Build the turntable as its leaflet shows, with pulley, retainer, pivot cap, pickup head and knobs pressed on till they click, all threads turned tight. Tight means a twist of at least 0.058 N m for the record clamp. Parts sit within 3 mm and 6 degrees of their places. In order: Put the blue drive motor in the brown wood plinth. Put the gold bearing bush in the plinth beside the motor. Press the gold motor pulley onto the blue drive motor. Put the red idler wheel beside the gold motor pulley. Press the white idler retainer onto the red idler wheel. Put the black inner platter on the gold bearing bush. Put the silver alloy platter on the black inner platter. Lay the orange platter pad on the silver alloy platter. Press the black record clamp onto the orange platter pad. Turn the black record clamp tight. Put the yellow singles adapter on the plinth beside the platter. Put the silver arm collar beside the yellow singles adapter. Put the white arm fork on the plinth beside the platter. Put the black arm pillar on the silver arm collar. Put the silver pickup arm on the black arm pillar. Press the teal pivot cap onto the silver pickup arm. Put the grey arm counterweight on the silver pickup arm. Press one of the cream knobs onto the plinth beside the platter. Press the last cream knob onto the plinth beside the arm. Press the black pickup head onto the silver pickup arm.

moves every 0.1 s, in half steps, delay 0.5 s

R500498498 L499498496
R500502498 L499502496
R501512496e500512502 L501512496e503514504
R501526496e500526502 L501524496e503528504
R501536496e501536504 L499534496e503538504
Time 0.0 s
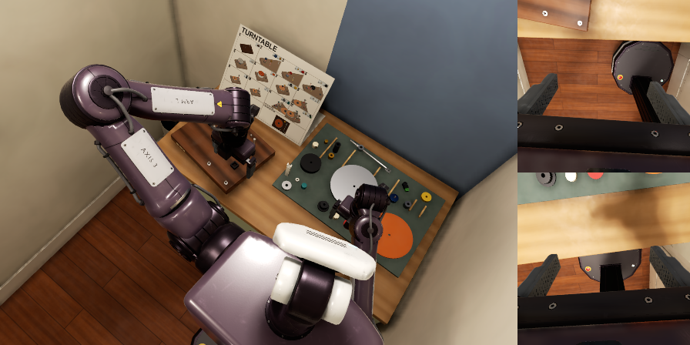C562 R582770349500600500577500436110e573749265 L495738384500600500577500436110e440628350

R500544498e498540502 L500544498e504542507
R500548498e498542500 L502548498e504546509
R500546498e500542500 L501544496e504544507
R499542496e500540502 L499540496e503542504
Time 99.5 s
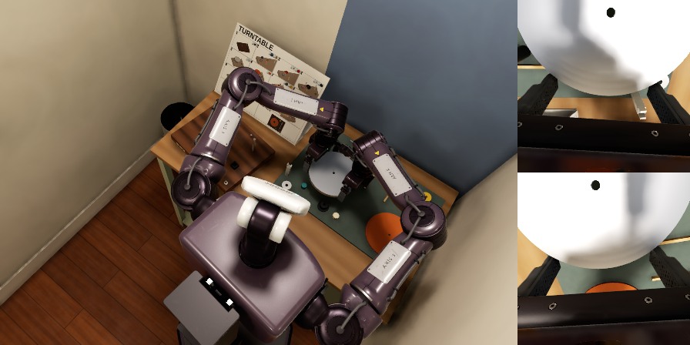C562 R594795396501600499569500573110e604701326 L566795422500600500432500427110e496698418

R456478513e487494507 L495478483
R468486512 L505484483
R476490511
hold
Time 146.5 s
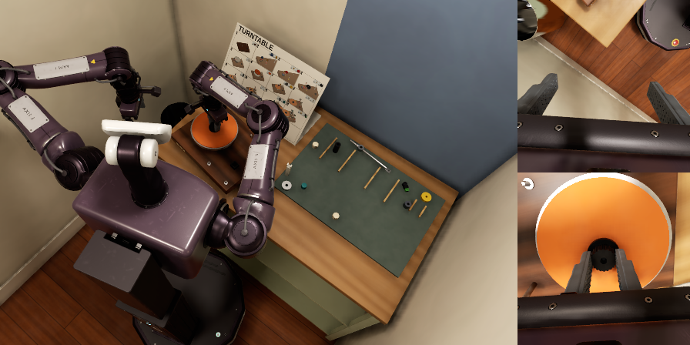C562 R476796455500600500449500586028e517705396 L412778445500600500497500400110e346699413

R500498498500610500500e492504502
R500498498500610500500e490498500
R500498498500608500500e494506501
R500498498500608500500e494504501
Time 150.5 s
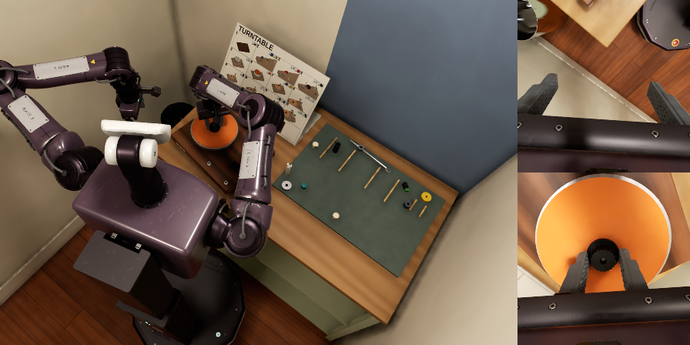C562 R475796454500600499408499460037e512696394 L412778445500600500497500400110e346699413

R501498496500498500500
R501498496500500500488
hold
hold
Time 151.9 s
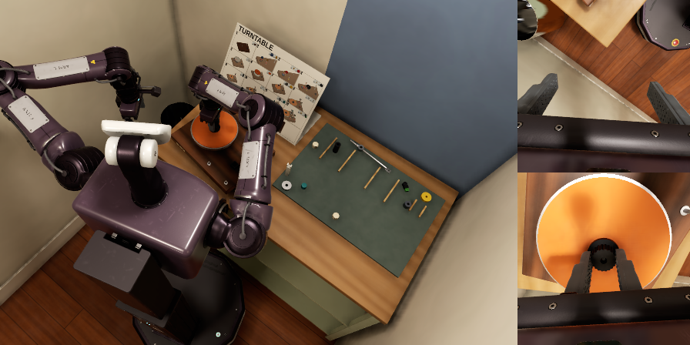C562 R475796454501600499460500408028e512697394 L412778445500600500497500400110e346699413

R499498496500610502500e500508502
R499498496500610502500e498508502
R499498496500610500500e496504501
R499498496500610500500e496504501
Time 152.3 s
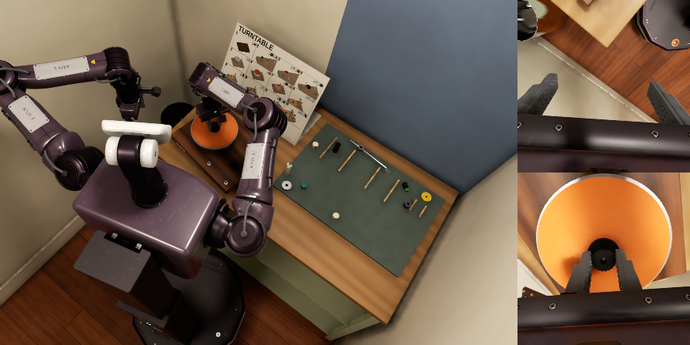C562 R475796454500600499405500469028e516704396 L412778445500600500497500400110e346699413

R499498496500608500500e496504501
R499498496500608500500e496502501
R499498496500610500500e492500502
R499498496500610500500e496504501
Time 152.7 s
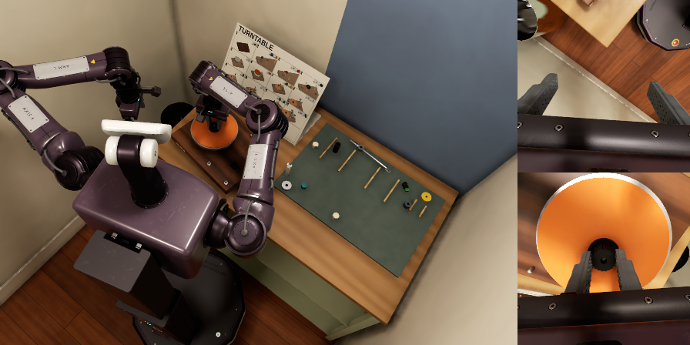C562 R475796454500600500409500541028e517705396 L412778445500600500497500400110e346699413

R499498496500610500500e496506501
R499498496500610500500e494504501
R499498496500608500500e492502502
R500498498500610500500e494498499
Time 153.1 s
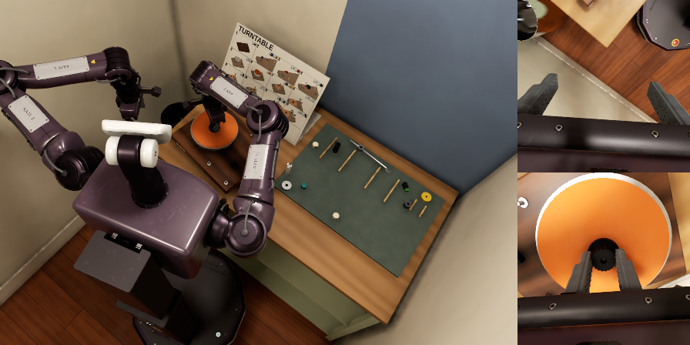C562 R475796454500600500468500595028e517705396 L412778445500600500497500400110e346699413

R500498498502610500500e490502502
R500498498502608500500e494504501
R500498498500610500500e496506501
R499498496500600500500
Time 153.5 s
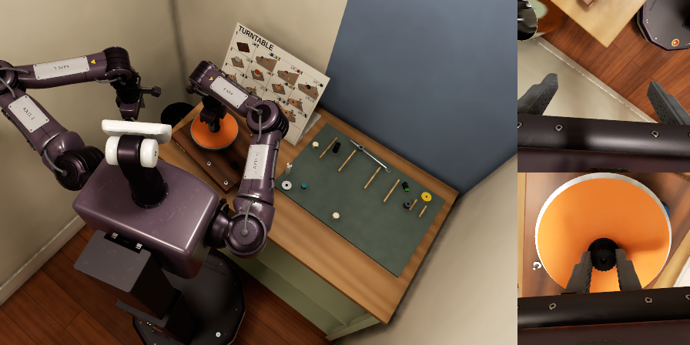C562 R475796454500600500549500587028e517705396 L412778445500600500497500400110e346699413

R499498496500558500500
R499498496500520502500
hold
hold
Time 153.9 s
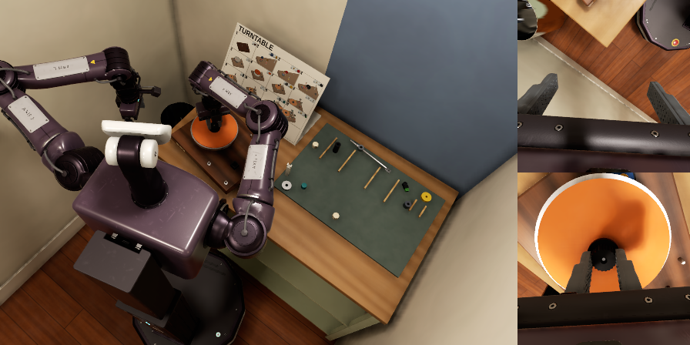C562 R475796454501600500597499523028e516705396 L412778445500600500497500400110e346699413

R499498496500498500510
R500498498500498500509
hold
hold
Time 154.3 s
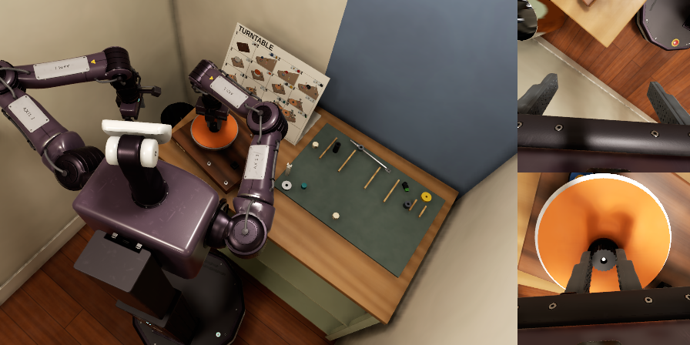C562 R475796454501600500597499476028e517707396 L412778445500600500497500400110e346699413

hold
hold
R503498495500490500500
R503498495502450500500
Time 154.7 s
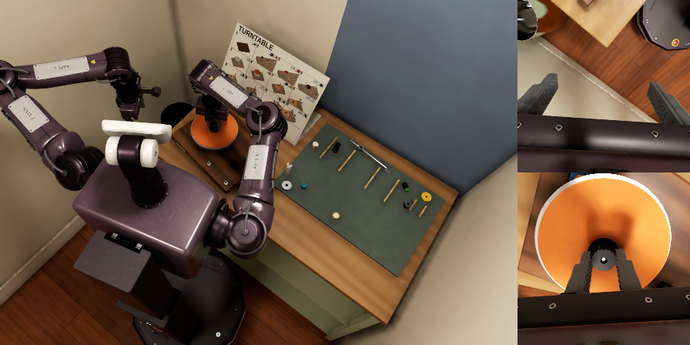C562 R475796454501600500597499476028e517707396 L412778445500600500497500400110e346699413

R503498495502410502500e491476498
R501498496500394500500
R502498498500390500500
R502498498500390500500e481476498
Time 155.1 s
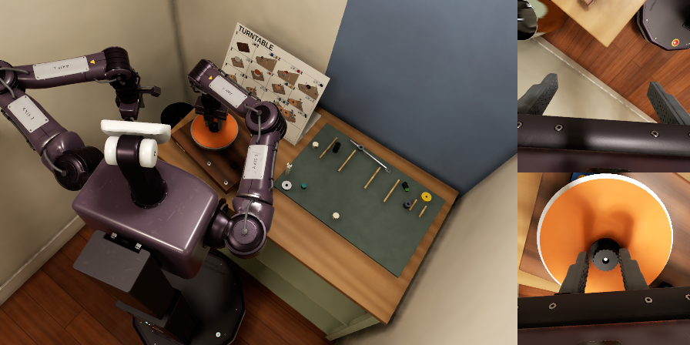C562 R475796455501600500597499477037e516707396 L412778445500600500497500400110e346699413

R502498498500392500500
R501498496500392500500
R501500496500390500500e489492498
R501498496500390500500e496502501
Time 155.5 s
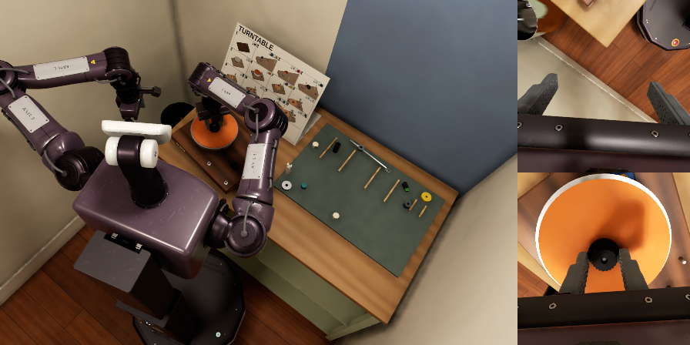C562 R475796454500600501591499542037e516703395 L412778445500600500497500400110e346699413

R501500496500392500500e496502501
R502498498500392500500e496504501
R501498496500390500500e496508503
R501498496500390502500e496506503
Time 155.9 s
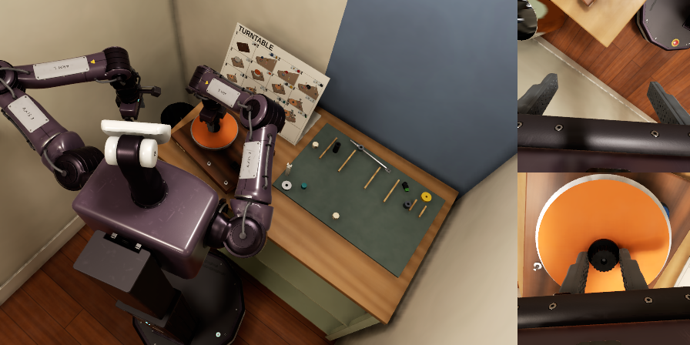C562 R475796455500600500530500595037e513697394 L412778445500600500497500400110e346699413

R502498498500392502500e496508503
R502498498502392500500e492504502
R501500496502392500500e492502502
R501498496500390500500e492502502
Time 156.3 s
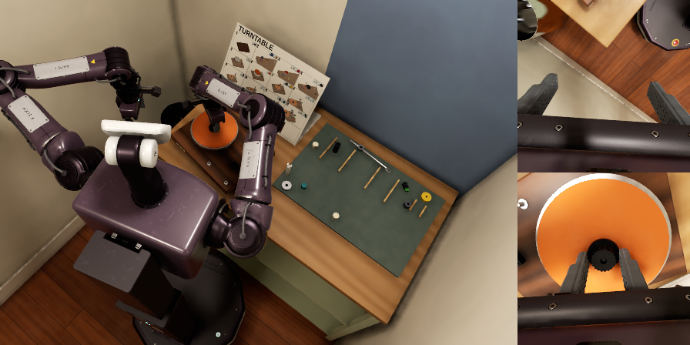C562 R475796454500600500450500587037e513696394 L412778445500600500497500400110e347699413

R501498496500390500500e492502502
R502498498500390500500e494504501
R502498498500390500500e494508503
R502500498500392500500e494510503
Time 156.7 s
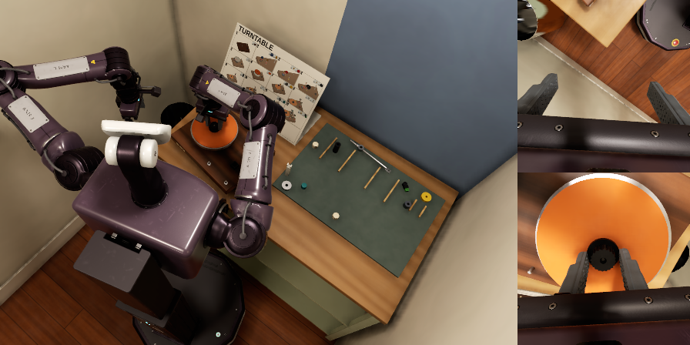C562 R475796454500600500402500522037e513697394 L412778445500600500497500400110e346699413

R501500496500402500500e494506501
R501498496500442500500
R502498498500480500500
hold
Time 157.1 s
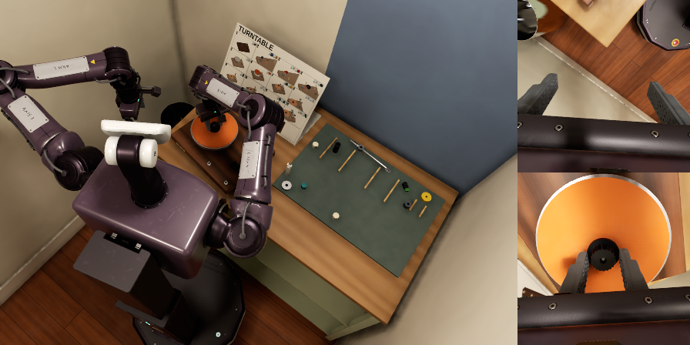C562 R475796454500600499418500442037e512696394 L412778445500600500497500400110e346699413

R501498496500500500488
R501498496
hold
hold
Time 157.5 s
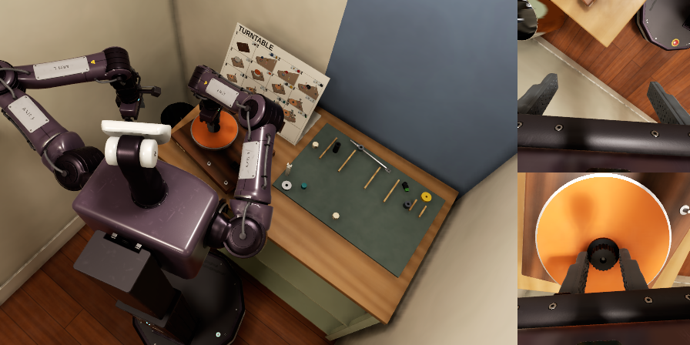C562 R475796454501600499462499407037e512697394 L412778445500600500497500400110e346699413

hold
hold
R501498496500512502500
R501498496500552502495
R501498496500590500500
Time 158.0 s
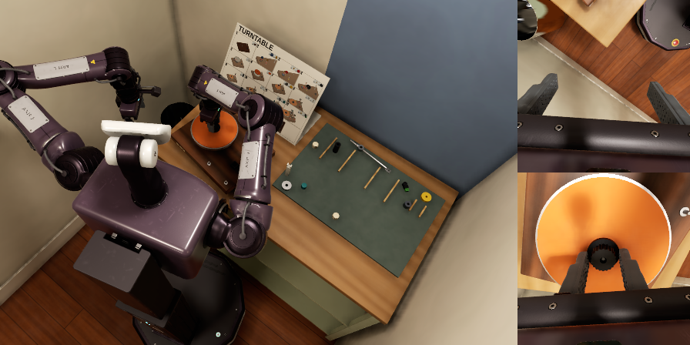C562 R475796454501600499463499407030e512697394 L412778445500600500497500400110e346699413

R499498496500606500500
R499498496500608500500
R499498496500608500500
R499498496500610500500e503520504
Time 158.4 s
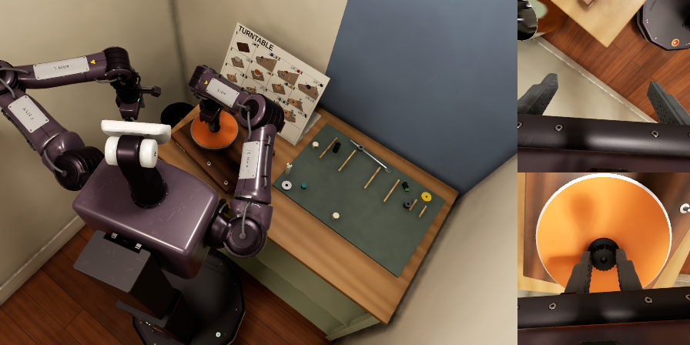C562 R475796454500600499454499411028e512697394 L412778445500600500497500400110e346699413

R499498496500608500500e498504500
R499498496500608500500e496504501
R499498496500608500500e498504500
R499498496500610500500e496502501
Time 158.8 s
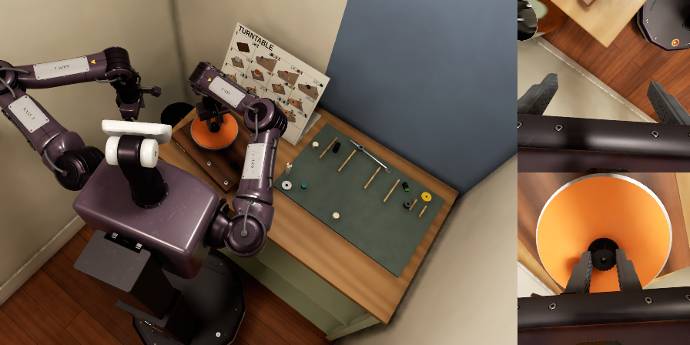C562 R475796455500600499405500470028e515703395 L412778445500600500497500400110e346699413

R499498496500610500500e496502501
R499498496500608500500e496504501
R499498496500610500500e494502501
R499498496500610500500e494502501
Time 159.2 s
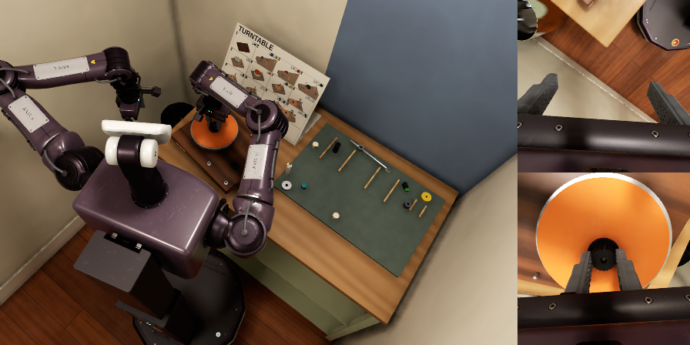C562 R475796455500600500413500550028e517705396 L412778445500600500497500400110e346699413

R499498496500610500500e494504501
R499498496500608500500e492504502
R500498498500608500500e492496500
R500498498500610500500
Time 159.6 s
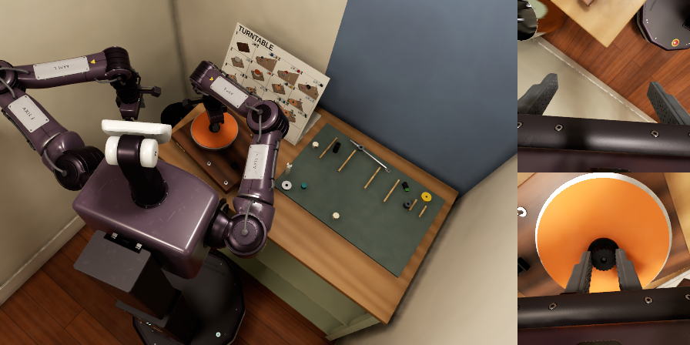C562 R475796454500600500478500598028e517705396 L412778445500600500497500400110e346699413

R500498498500610500500e494506501
R500498498502610500500e494494499
R500498498502608500500
R500498498500598500500e498518502
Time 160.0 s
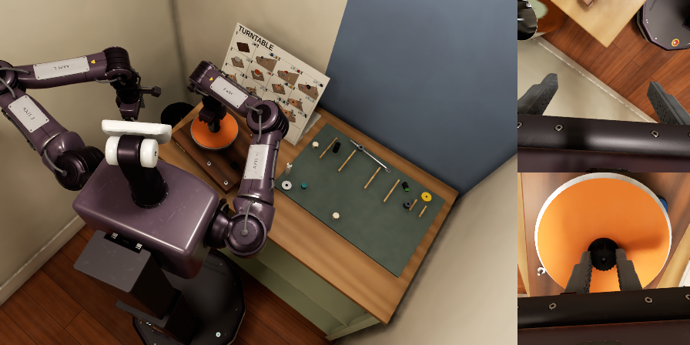C562 R475796454500600500557500582028e517705396 L412778445500600500497500400110e346699413

R500498498500558500500
R500498498500520500500
hold
hold
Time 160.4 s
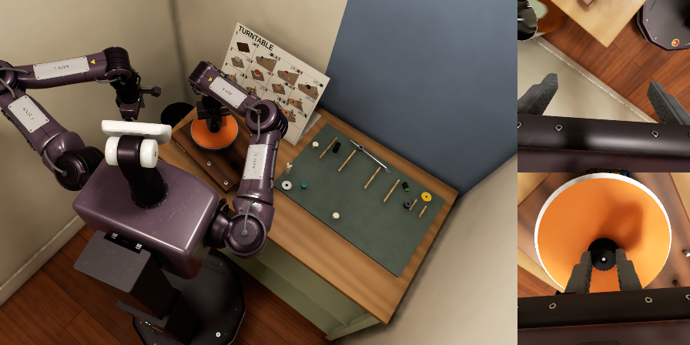C562 R475796454501600500599499513028e516705396 L412778445500600500497500400110e346699413

R500498498502498500510
R500498498502498500509
hold
hold
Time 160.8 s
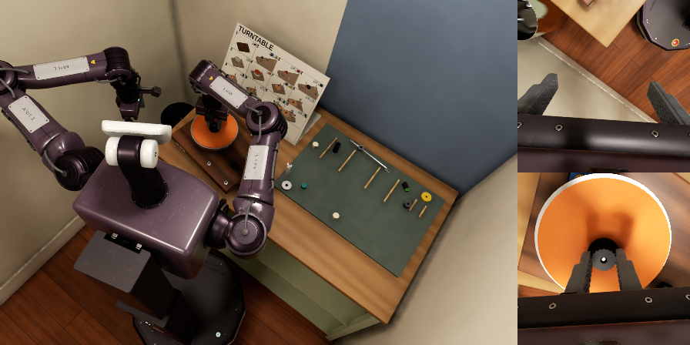C562 R475796454501600500597499476028e516707396 L412778445500600500497500400110e346699413

R503498495500490500500
R503498495500456500500
R504498497500420500500
R501498496500404500500e487478498
R501498496500402500500
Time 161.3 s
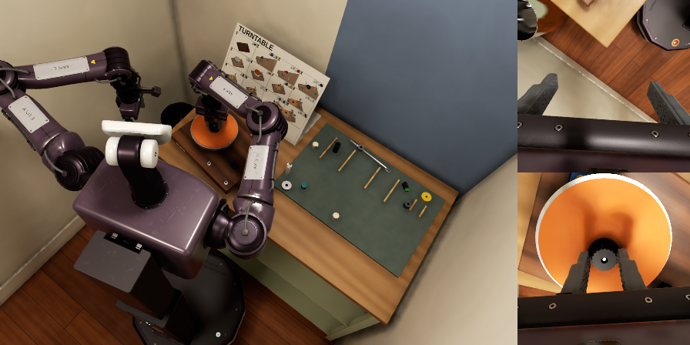C562 R475796455501600500597499476038e517707396 L412778445500600500497500400110e346699413

R501498496500404500500
R502498498500404500500e485476495
R502498498500404500500
R501498496500404500500
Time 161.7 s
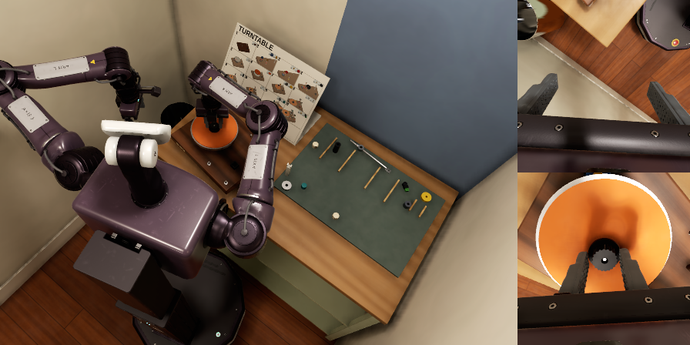C562 R475796455501600500600499508037e516705396 L412778445500600500497500400110e346699413

R501498496500402500500e489490498
R502498498500402500500e496502501
R502500498500404500500e498504500
R502500498500404500500e496504501
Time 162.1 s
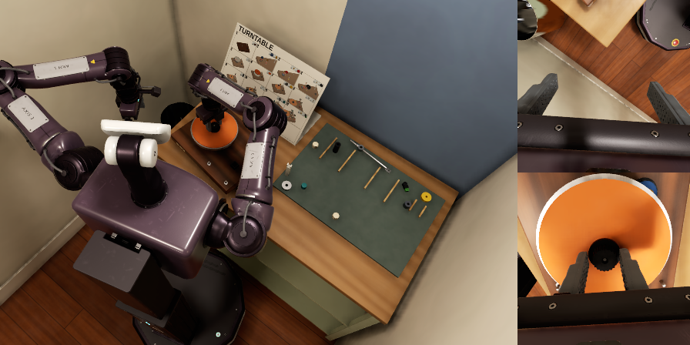C562 R475796455500600501568499573037e514699395 L412778445500600500497500400110e346699413

R501498496500404500500e498504500
R501498496500404500500e496508503
R501498496500404500500e496508503
R501498496500402500500e496508503
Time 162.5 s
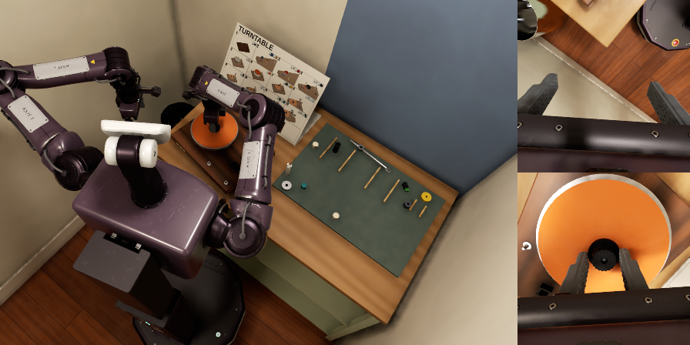C562 R475796454500600500501500600037e513696394 L412778445500600500497500400110e346699413

R502498498500402500500
R502498498500412502500e492502502
R501498496500448502500
hold
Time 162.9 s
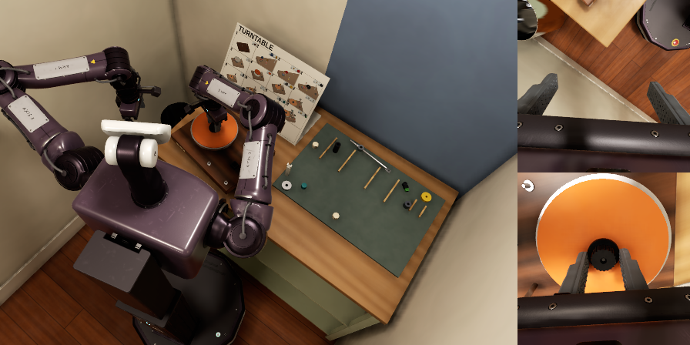C562 R475796454500600500434500575037e513697394 L412778445500600500497500400110e346699413

hold
R502498498500500500488
hold
hold
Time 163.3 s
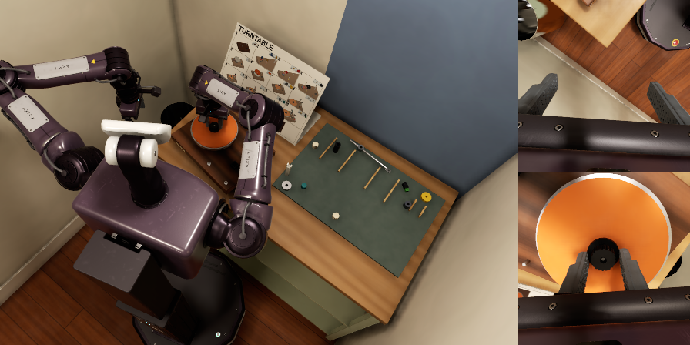C562 R475796454500600499401500513037e513696394 L412778445500600500497500400110e346699413

hold
hold
hold
R499500496502510500500
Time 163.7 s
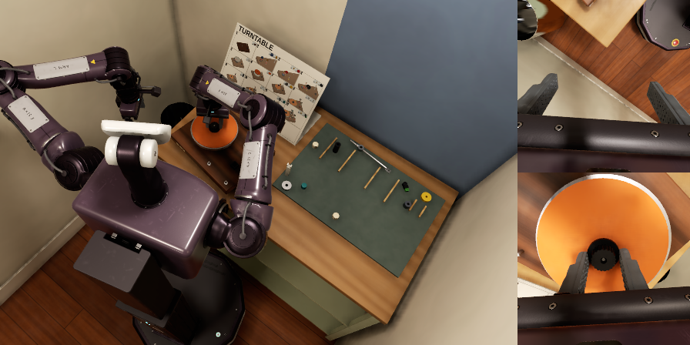C562 R475796454499600499400499506037e513696394 L412778445500600500497500400110e346699413

R499500496502548500496
R499500496500584500500
R499500496498600502500
R499498496500604502500
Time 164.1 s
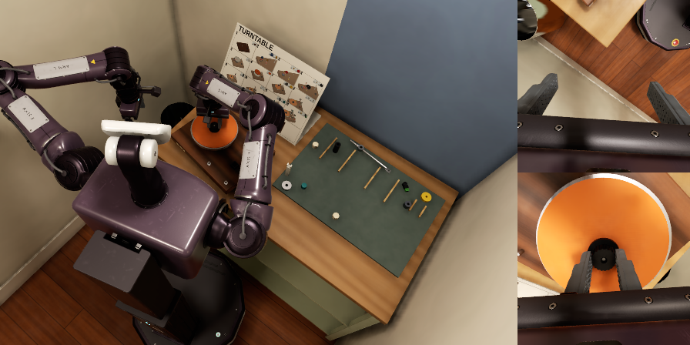C562 R475796454499600499400499506028e513696394 L412778445500600500497500400110e346699413

R500498498500604500500
R500498498500606500500e501522504
R499498496500606502500e498510502
R502500498500606502500e496500501
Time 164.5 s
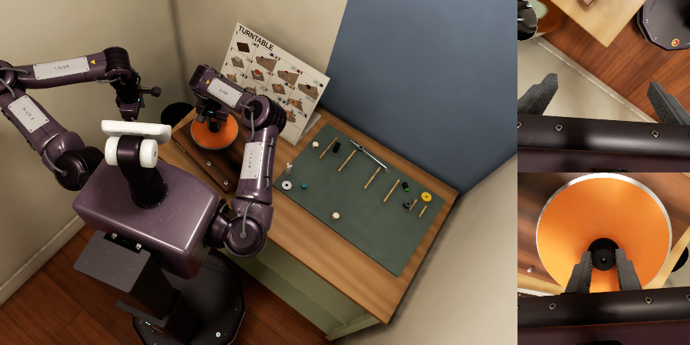C562 R475796454500600500408500539028e514699395 L412778445500600500497500400110e346699413

R502500498500604500500
R502498498500604500500e494510503
R501498496500606500500e492500502
R503498495500594500500
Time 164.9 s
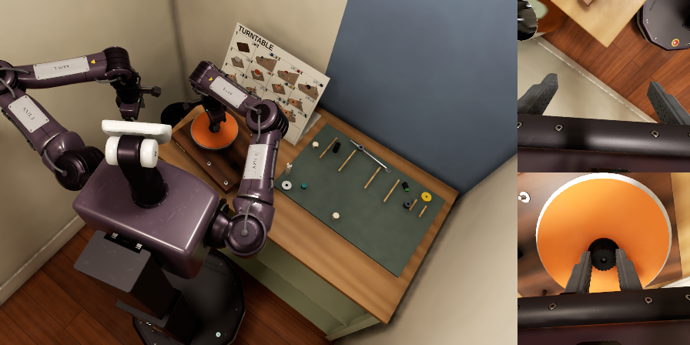C562 R475796454500600500462500592029e517705396 L412778445500600500497500400110e346699413

R501498496500558500500
hold
hold
R501498496500500500510
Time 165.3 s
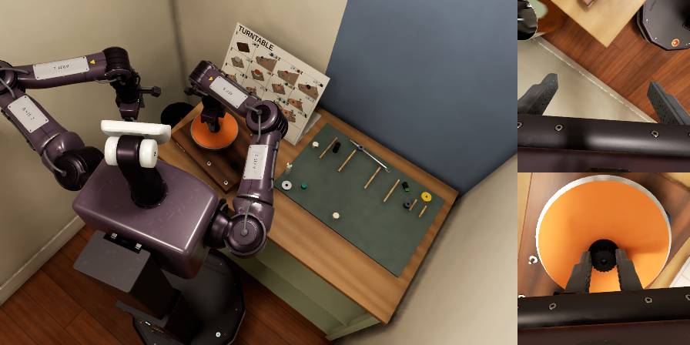C562 R475796455500600500539500592028e517706396 L412778445500600500497500400110e346699413

hold
hold
hold
hold
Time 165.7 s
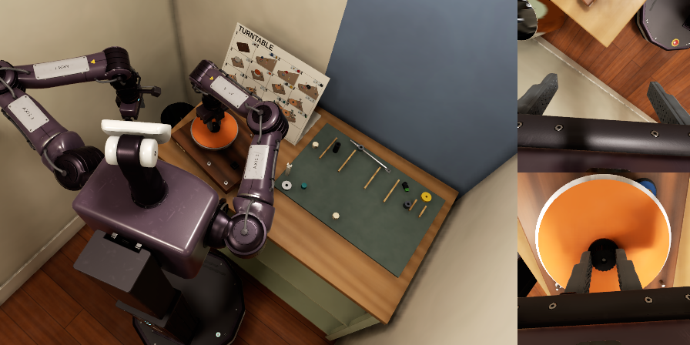C562 R475796455500600500575500566028e517706396 L412778445500600500497500400110e346699413

hold
hold
hold
R501500496502500500487
hold
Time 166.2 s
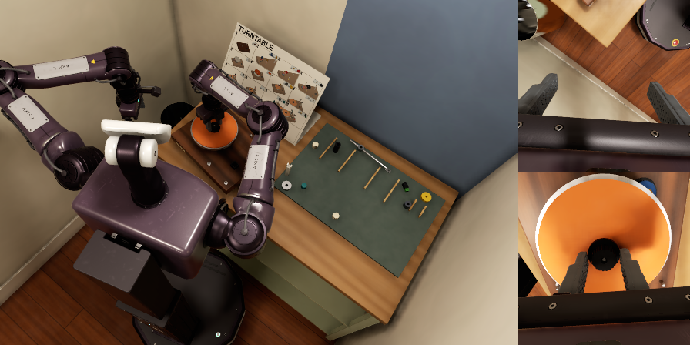C562 R475796454500600500575500566038e517706396 L412778445500600500497500400110e346699413

hold
R502498498
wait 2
R499498496500510500500e490494500
R501498496500550500496e488492500
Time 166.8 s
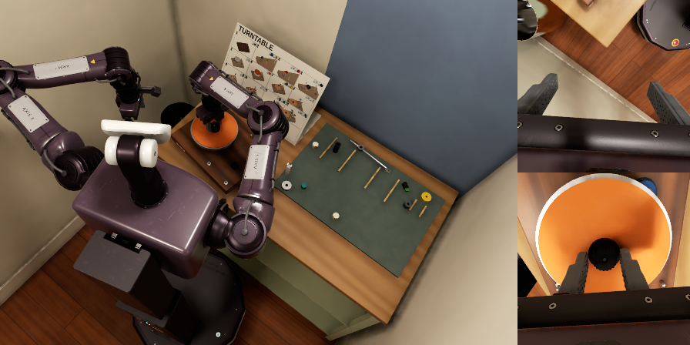C562 R475796454500600501575499566038e517706396 L412778445500600500497500400110e346699413

R501498496500588500500e490494500
R501498496500606502500e493506504
R501498496500600500500e494504501
R501498496500560500500
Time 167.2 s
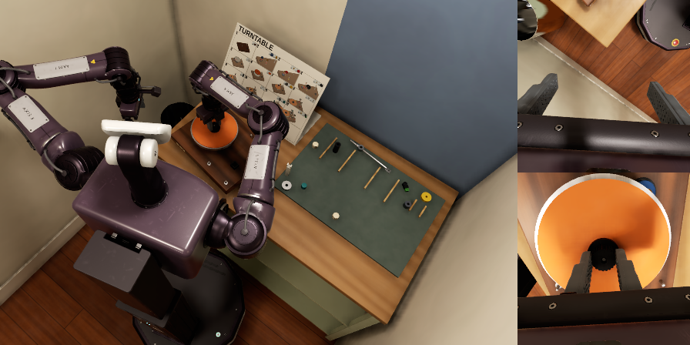C562 R475796455500600501576499566028e517706396 L412778445500600500497500400110e346699413

hold
hold
R499498496500502500510
hold
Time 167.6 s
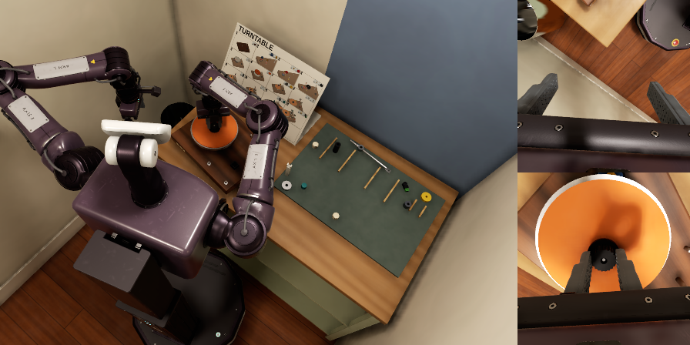C562 R475796455500600500600500507028e517705396 L412778445500600500497500400110e346699413

hold
hold
hold
R504498497
hold
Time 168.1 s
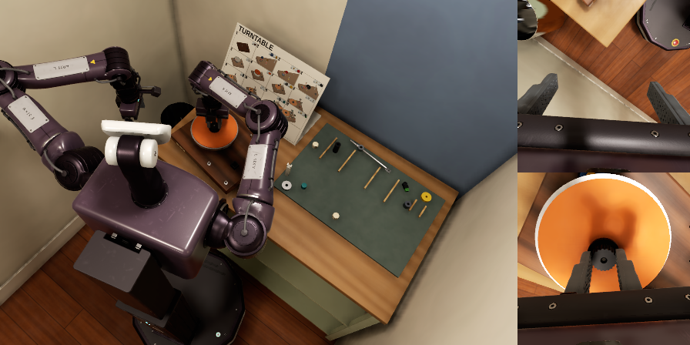C562 R475796454501600500600499491028e516705396 L412778445500600500497500400110e346699413

hold
hold
R501488496500500502500
R501476496
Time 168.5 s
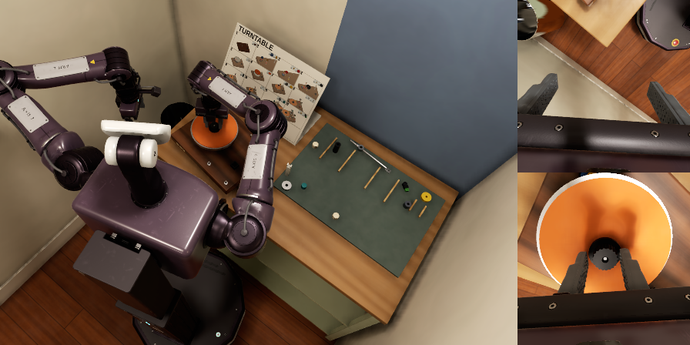C562 R475796454501600500600499491038e516705396 L412778445500600500497500400110e346699413

R501468496
R501468496e491480498
R502478498e489482498
hold
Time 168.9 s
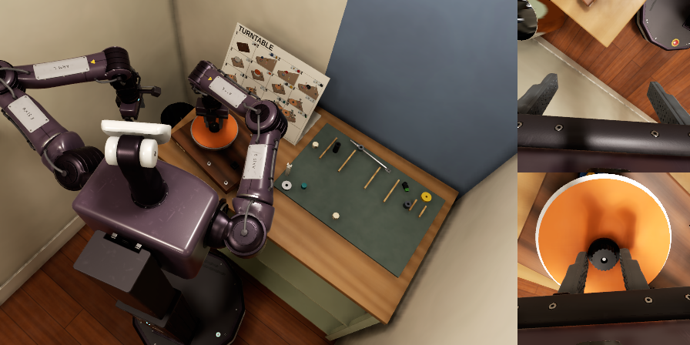C562 R475796454501600500600499491038e516705396 L412778445500600500497500400110e346699413

hold
hold
B499497504
B495488516
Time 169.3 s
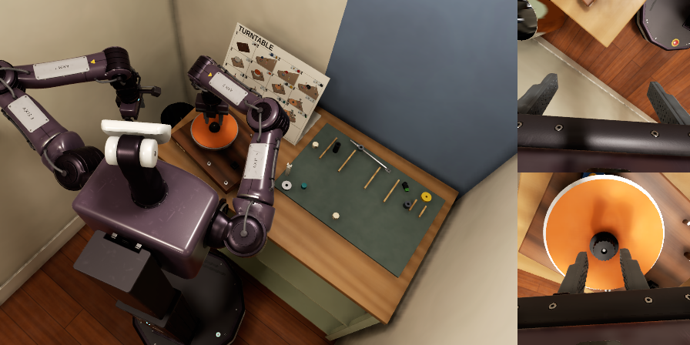C562 R475789454500600500600500490038e517701395 L412778445500600500497500400110e346699413

B489474533
B484461548
B481453559
B480449564
B480448565
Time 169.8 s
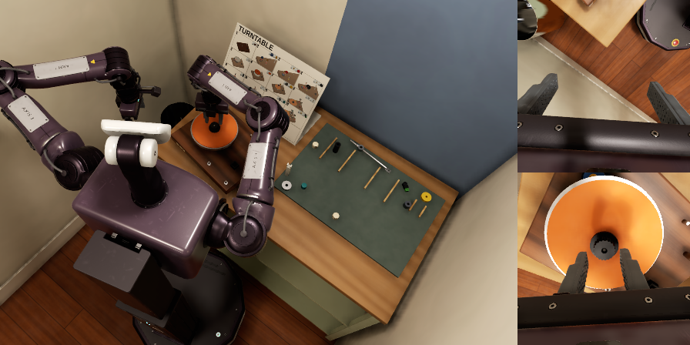C562 R475789455500600500600500491038e517700395 L411778445500600500497500400110e346699413

B481452561
B484460552
B489471538
B494484521
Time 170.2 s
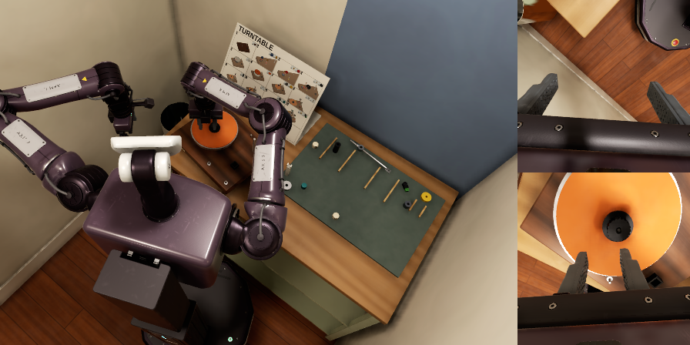C562 R470789446500600500600500504038e520700392 L408778428500600500511500401110e348698388

hold
hold
hold
hold
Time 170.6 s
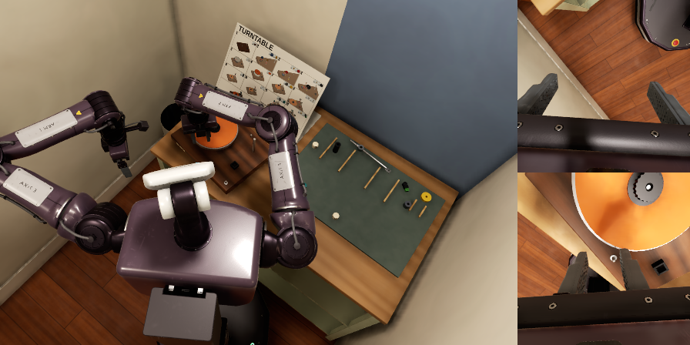C562 R465789433500600500597500523038e522701390 L408778404500600500529500404110e356698354

hold
hold
hold
hold
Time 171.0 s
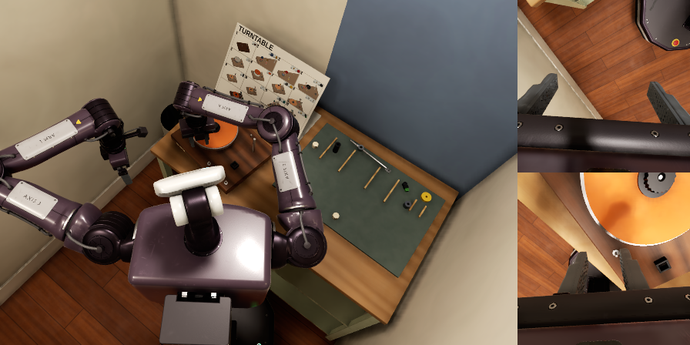C562 R464789431500600500597500526038e523701390 L408778400500600500532500405110e358699347

hold
hold
R533500491502504500514
R565502489502510502500
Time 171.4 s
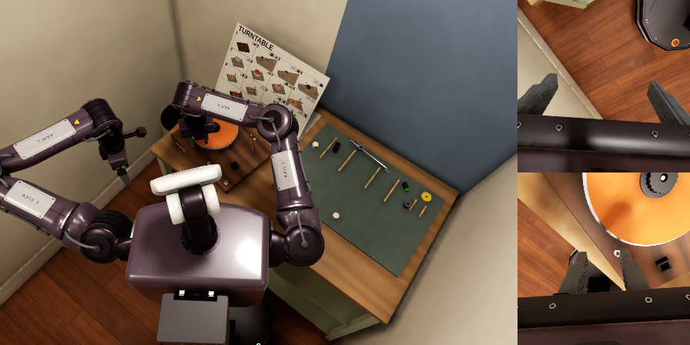C562 R464789431500600500597500526038e524700390 L408778400500600500532500405110e358698347

R591504486502516502500
R605506483502518502500e598500501
R607508483504518501500e602494490
R607508483504518499500
